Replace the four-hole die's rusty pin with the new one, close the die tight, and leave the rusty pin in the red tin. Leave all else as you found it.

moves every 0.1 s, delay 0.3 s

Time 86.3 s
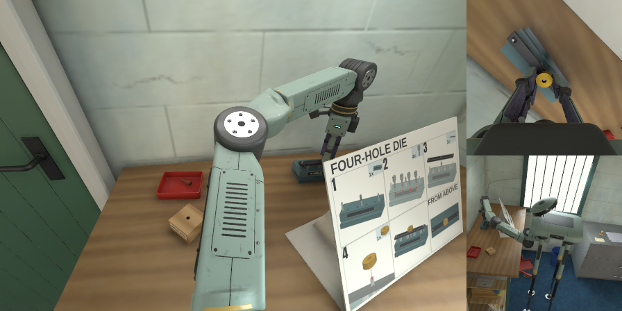C536 R578596381500600501442500418028e505550330

R500502499500553500500
R500502499500553500500
R500502499500553500500
R500502499499553500500
R500502499499552501500
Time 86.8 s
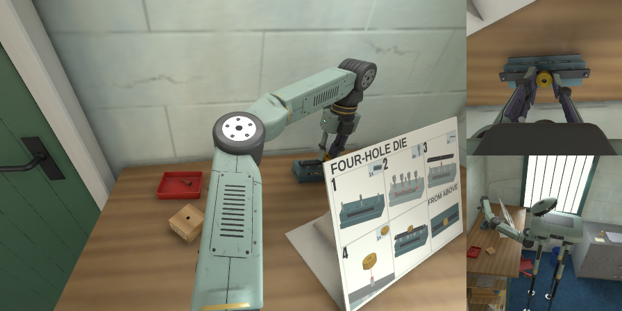C536 R578596381500600501400500503028e505553331

R500502499500553500500
R499502499500553500500
R499502500500553501500
R499502500500552501500
R499502500500553500500
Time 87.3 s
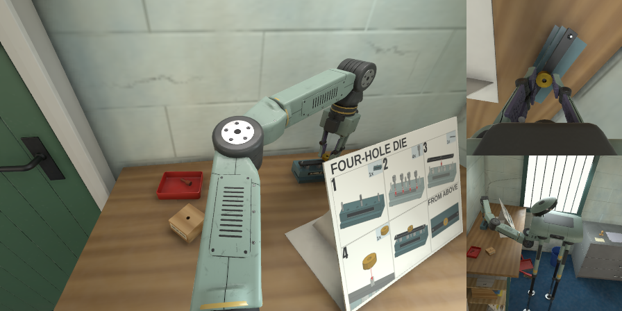C536 R578596381501600500447500585028e505555331

R499502500500552500500
R499502500500553501500
R499502500500553501500
R499502500500554500500
R499502500500552500500
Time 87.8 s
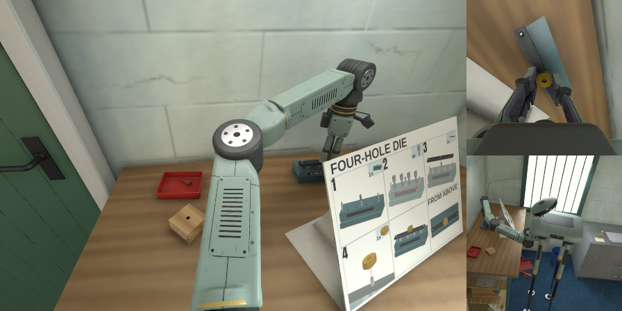C536 R578596381501600500540500592028e506557332

R500502500500553500500
R500502501500552500500e500498499
R500502501500553500500
R500502501500553500500
R500502501500553500500
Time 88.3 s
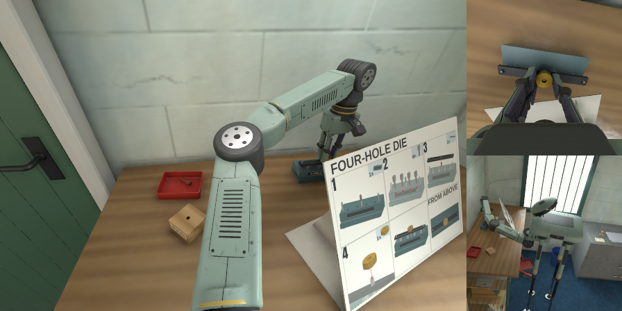C536 R578596381500600500599500517028e506559332

R500502501500549500500
R500502501500531500500
hold
R500502501500502500500
hold
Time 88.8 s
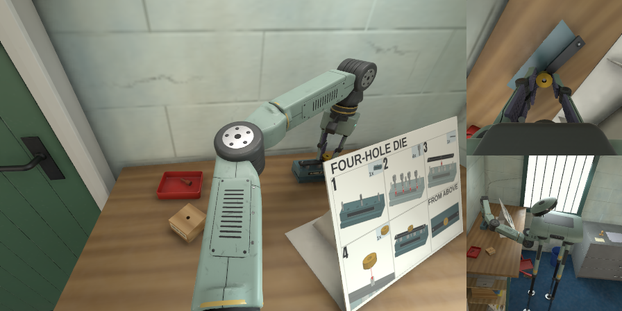C536 R578596381500600500573500432028e506559332

R500502501500500500510
R500501501500498500509
R500500500500493500500
R501498500500477500500
R500498500501461500500
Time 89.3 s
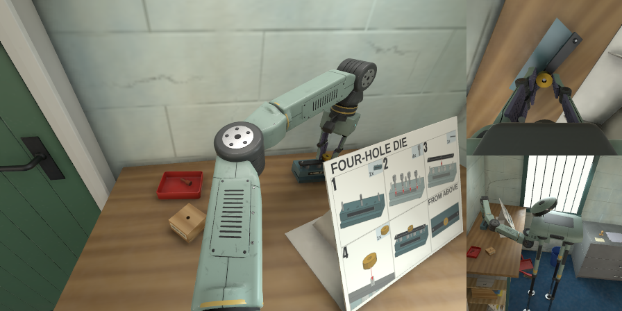C536 R578596381500600500571500429030e506559332

R500500500501451500500
R500500500500447500500
R500500500500445500500
R500500500500445500500
R500500500500444500500
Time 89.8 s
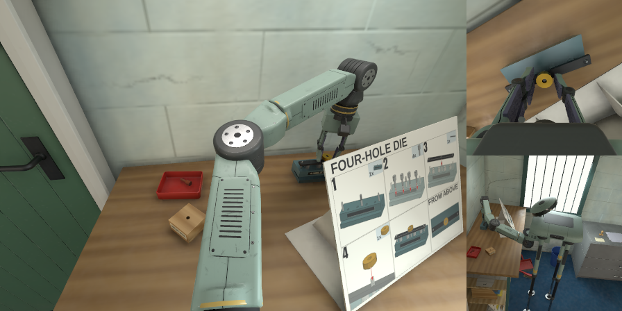C536 R578596381500600500599500483037e506558332

R500500500500445499500
R500500500500445499500
R500500500500445500500
R500500500500445500500
R500500500500445500500
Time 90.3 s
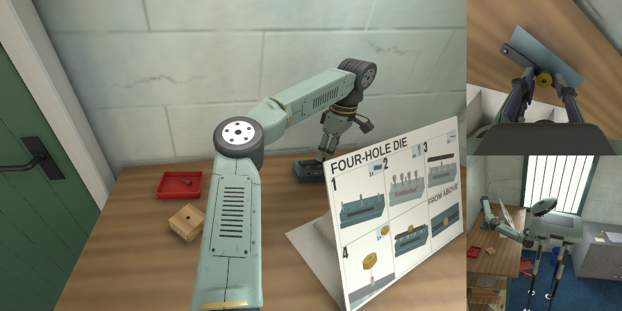C536 R578596381500600500564500577037e506556331

R500500500500445500500
R500500500500446500500
R500500500500445500500
R500499500500445500500
R500500500500445500500
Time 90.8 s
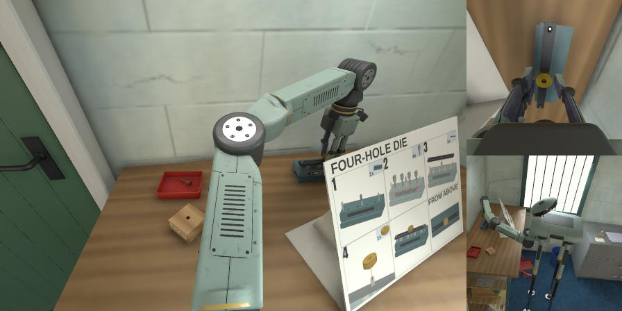C536 R578596381500600500466500594037e505553331

R500500500500446500500
R500500500500445500500
R500500500500444500500
R500500500500445500500
R500500500500445500500
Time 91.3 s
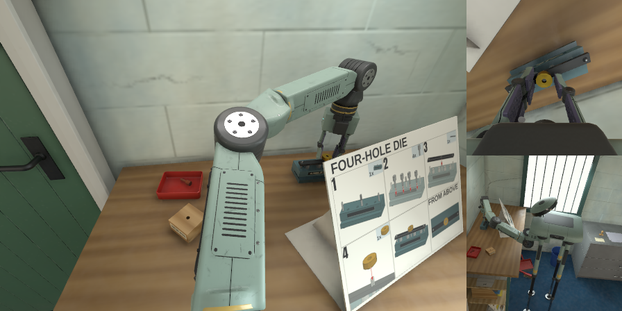C536 R578595381500600500402500519037e506550329

R500499500500445500500
R500500500500445500500
R500500500500449500500e500498499
R500500500500454500463e499502501
R500500500500470500500
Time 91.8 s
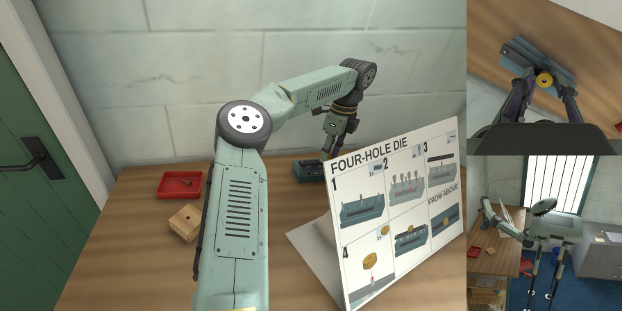C536 R578595381500600500433500426037e506547328

R500500500500489500500
R500500499500518500500
R500500500500543500500
R500500500500554500500
R500500500500556500500
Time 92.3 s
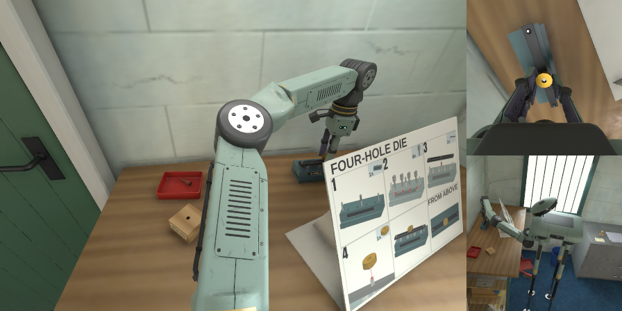C536 R578596381500600500479500402028e506546328

R500500500500554500500
R500500500500556500500
R500500500500556500500
R500500500500555500500
R500500500500555500500
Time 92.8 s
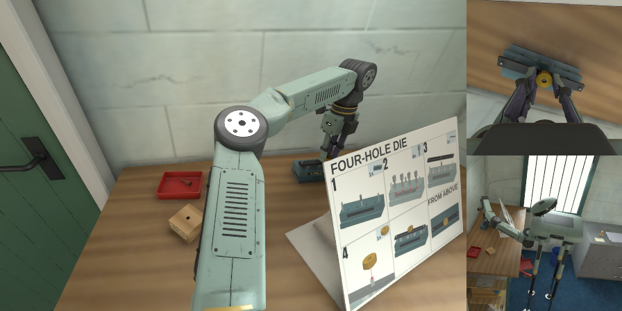C536 R578596381500600500406500465028e505549329

R500500500499554500500
R500500500500555500500
R500500500500555500500
R500500500500556500500
R500500500500555500500
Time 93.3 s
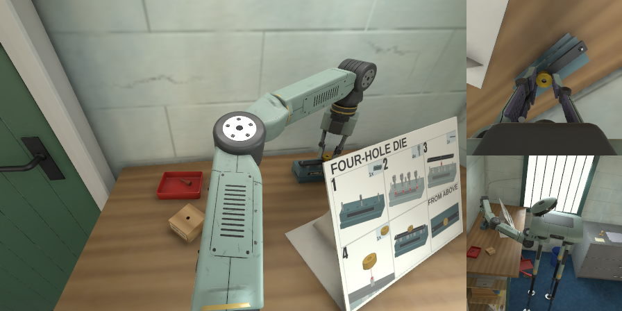C536 R578596381500600500422500562027e505553330

R500500500500554500500
R500500500500555500500
R500500500500555500500
R500500500500555500500
R500500500500556500500
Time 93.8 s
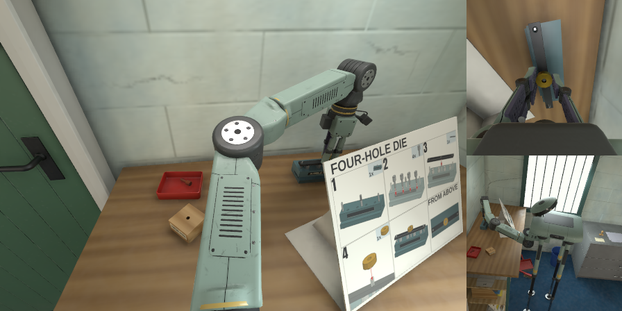C536 R578596381500600500514500599027e505556331

R500500500500556500500
R500500500500555500500
R500500500500555500500
R500500500500555500500
R500500500500556500500
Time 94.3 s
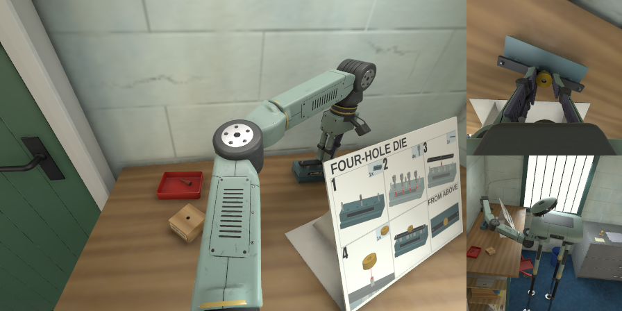C536 R578596381500600500593500538027e506558332

R500500500500555500500
R500500500500551500500
R500500500500532500500
R500500500500511500500
hold
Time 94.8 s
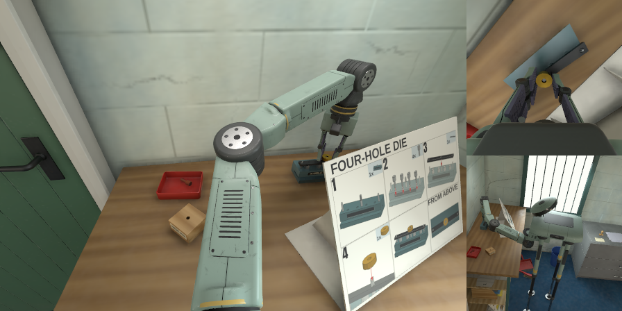C536 R578596381500600500580500439027e506559332

hold
R500500500500497500510
R500500500500492500509
R500500500500476500500
R500500500500459500500
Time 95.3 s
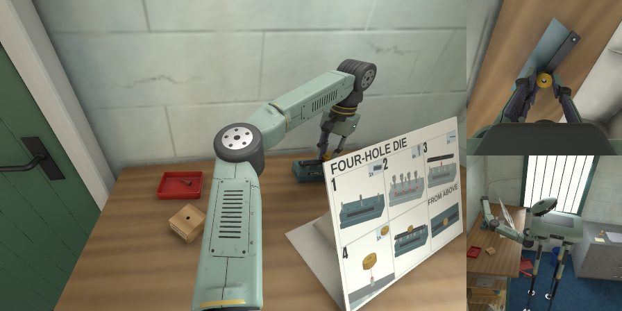C536 R578596381500600500567500426028e506560332

R500500500500449500500
R500500500500447500500
R500500500500445500500
R500500500500445500500
R500500500500445500500
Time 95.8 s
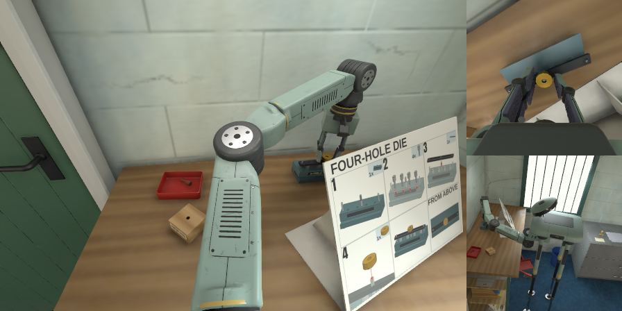C536 R578596381500600500598500482037e506559332

R500500500500444500500e500500500
R500499500500446500500
R500500500500445500500
R500500500500444500500
R500500500500444500500
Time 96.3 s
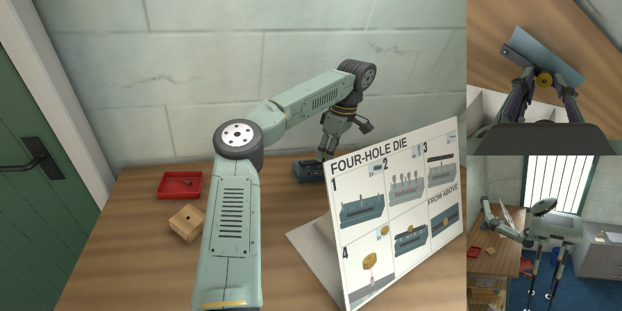C536 R578596381500600500566500575037e506557332

R500500500500445500500
R500500500500445500500
R500500500500445500500
R500500500500445500500
R500500500500444500500
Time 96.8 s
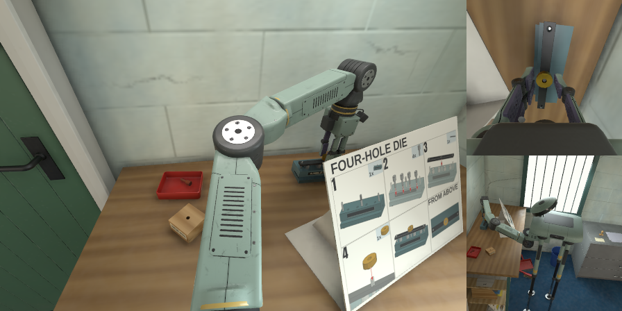C536 R578596381500600500468500595037e505555331

R500500500500445500500
R500499500500445500500
R500499500500446500500
R500500500500445500500
R500500500500445500500
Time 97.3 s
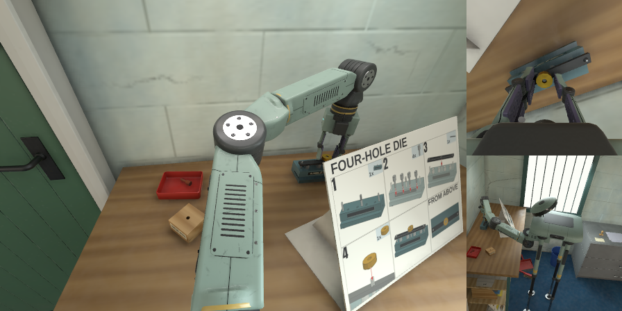C536 R578596381500600500402500520037e505552330

R500500500500445500500
R500500500500445500500
R500500500500448500500
R500500500500452500463
R500500500500468500500
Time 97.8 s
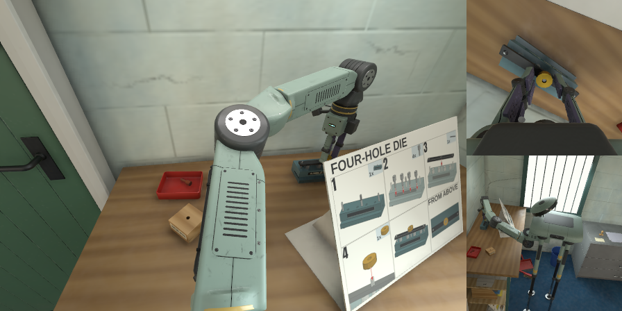C536 R578596381500600500432500426037e506549329

R500500500500489500500
R500500500500519500500
R500500500500543500500
R500500500500554500500
R500500500500556500500
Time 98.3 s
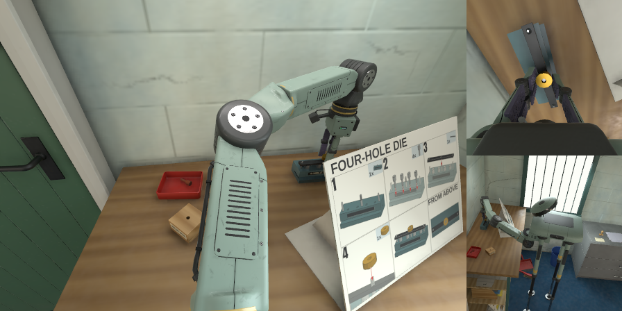C536 R578596381500600500480500402028e506546328

R500500500500556500500
R501500500500554500500
R501500500500555500500
R501500500500555500500
R500500500500555500500
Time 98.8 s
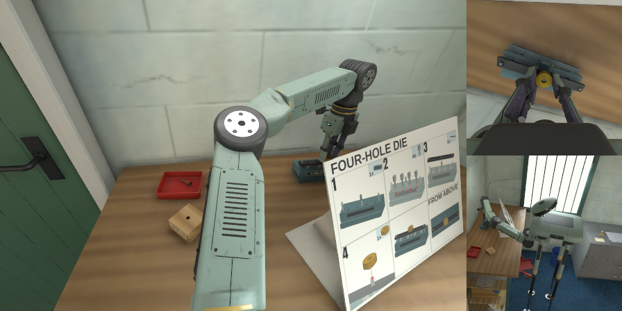C536 R578596381500600500406500465027e505550329

R500500500499555500500
R500500500500556500500
R500500500500555500500
R500500500500554500500
R500500499500554500500
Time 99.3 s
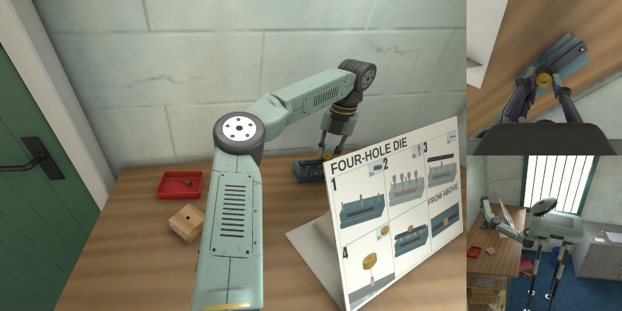C536 R578596381500600500422500563027e505553331

R500500500500556500500
R500500500500556500500
R500500500500554500500
R500500500500555500500
R500500500500556500500
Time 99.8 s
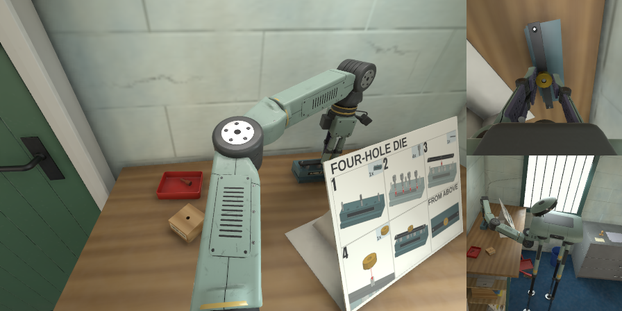C536 R578596381500600500514500599027e505556331

R500500500500555500500
R500500500500555500500
R500500500500556500500
R499500500500555500500
R499500500500555500500
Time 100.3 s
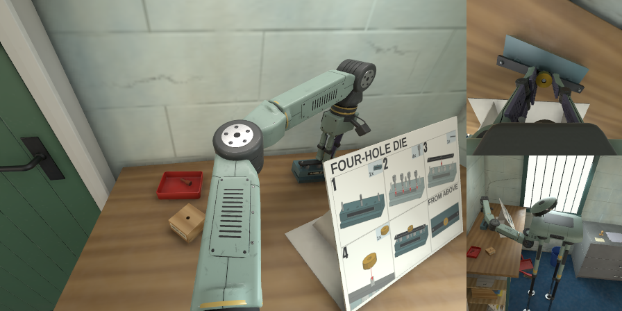C536 R578596381500600500593500538027e506558332

R500500500500555500500
R500500500500552500500
R500500500500533500500
hold
hold
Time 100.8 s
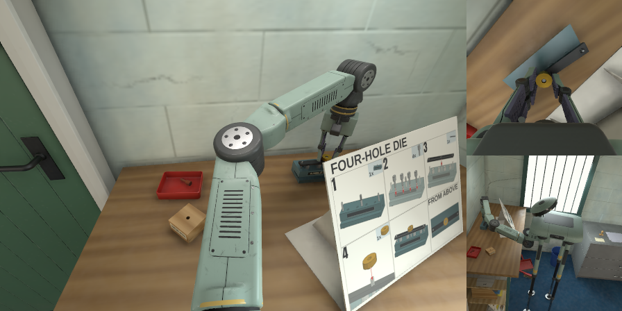C536 R578596381500600500580500440027e506559332

R500500501500500500500
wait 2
R500500501500498500510
R500500501500492500509
R500499500500476500500
R500499499500459500500
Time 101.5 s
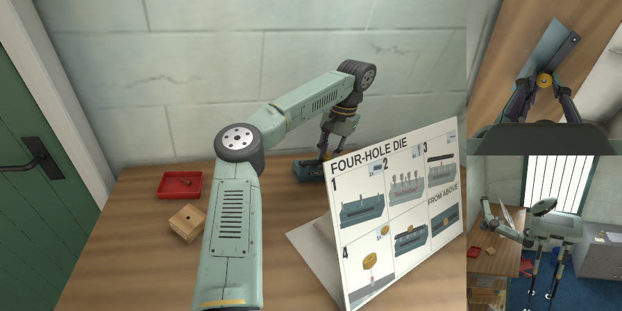C536 R578596381500600500568500426028e506560333

R500500500500450500500
R500501500500446500500
R500500500500445500500
R500500500500445500500
R500500500500445500500e500500500
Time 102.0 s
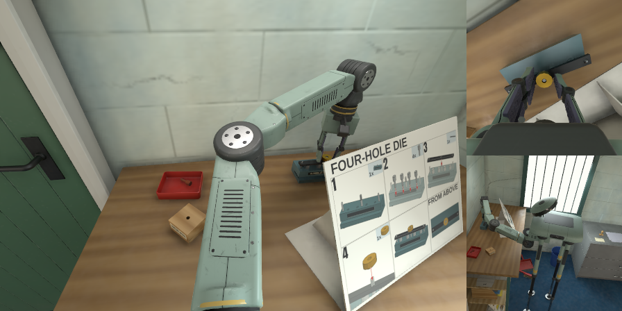C536 R578596381500600500598500481037e506559332

R500500500500445500500
R500500500500446500500
R500500500500446500500
R500500500500444500500
R500500500500446500500
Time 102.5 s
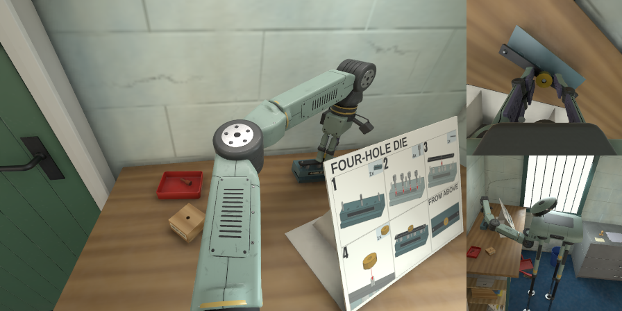C536 R578596381500600500566500575037e506558332

R500500500500445500500
R500500500500445500500
R500499500500444500500
R500500500500444500500
R500500500500446500500
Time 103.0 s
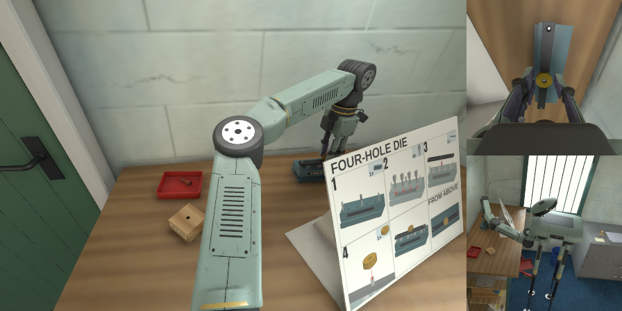C536 R578596381500600500469500595037e505555331

R500500500500444500500
R500499500500445500500
R500500500500445500500
R500501500500445500500
R500500500500445500500
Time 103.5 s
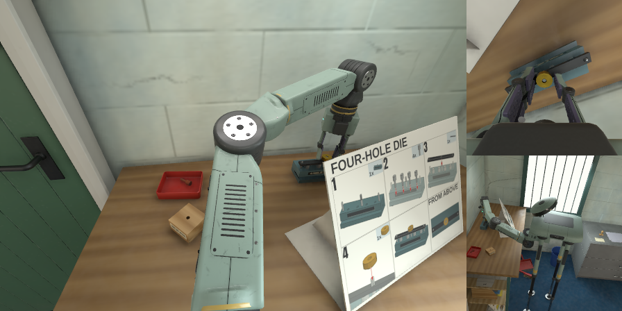C536 R578596381500600500402500520037e505552330

R500499499500447500500
R500500500500453500463
R500500500500469500500
R500500500500489500500
R500500500500518500500
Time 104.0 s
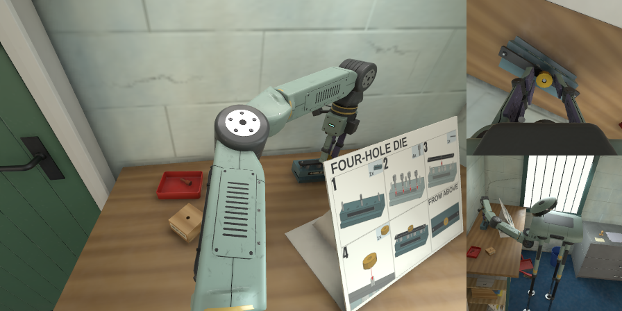C536 R578596381500600500430500429036e506549329

R500500500500543500500
R500500500500554500500
R500500500500555500500
R500500500500556500500
R500500500500554500500
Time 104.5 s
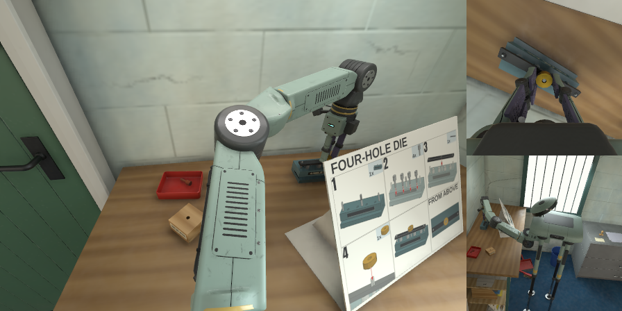C536 R578596381500600500416500446028e506549329

R500500500500554500500
R500500500500556500500
R500500500500554500500
R500500500500554500500
R500500500500555500500
